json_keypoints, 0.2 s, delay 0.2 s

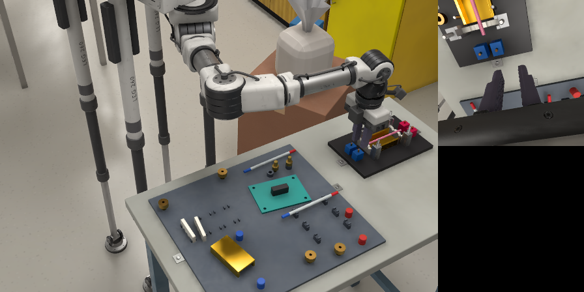R 731 131 96, 1 0 -100, 97 -26 1, 22. Base. Camera 1258 -885 1038, -54 52 -66, 70 72 0
{"arm": {"points": [729.4, 131.3, 216.5, 710.2, 136.5, 96.3, 750.8, 125.7, 96.7]}, "base": [0.0, 0.0, 0.000]}

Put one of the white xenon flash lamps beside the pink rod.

{"arm": {"points": [731.6, 23.0, 203.9, 711.9, 27.8, 83.8, 752.5, 17.0, 84.0]}, "base": [-0.1, 0.0, 0.000]}
